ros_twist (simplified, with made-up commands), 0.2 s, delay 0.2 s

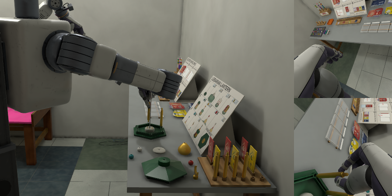R 651 -27 113, 17 -30 -94, 87 50 0, 1, tips 16 34 124, 16 57 126, 6 45 63, -10 43 56, -22 42 51. L 503 368 404, 0 0 -100, -100 0 0, 96, tips 15 12 123, 21 -106 124, 4 -106 125, -13 -107 122, -28 -104 102. Base. Camera -420 -868 528, 75 60 -27, 63 -77 4

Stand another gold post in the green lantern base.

right_twist: {linear: {x: 0.001, y: -0.002, z: -0.026}, angular: {x: 0.05, y: -0.08, z: 0.00}}
right_gripper: {position: 0.000}
right_thumb: {thumb_x: 0.000, thumb_y: 0.000, thumb_z: 0.000}
right_index: {index_x: 0.000, index_y: 0.000, index_z: 0.000}
right_middle: {middle_x: 0.000, middle_y: 0.000, middle_z: 0.000}
right_ring: {ring_x: 0.000, ring_y: 0.000, ring_z: 0.000}
right_little: {little_x: 0.000, little_y: 0.000, little_z: 0.000}
left_twist: {linear: {x: 0.000, y: 0.000, z: 0.000}, angular: {x: 0.00, y: 0.00, z: 0.00}}
left_gripper: {position: 0.096}
left_thumb: {thumb_x: 0.000, thumb_y: 0.000, thumb_z: 0.000}
left_index: {index_x: 0.000, index_y: 0.000, index_z: 0.000}
left_middle: {middle_x: 0.000, middle_y: 0.000, middle_z: 0.000}
left_ring: {ring_x: 0.000, ring_y: 0.000, ring_z: 0.000}
left_little: {little_x: 0.000, little_y: 0.000, little_z: 0.000}
cmd_vel: {linear: {x: 0.000, y: 0.000}, angular: {z: 0.00}}
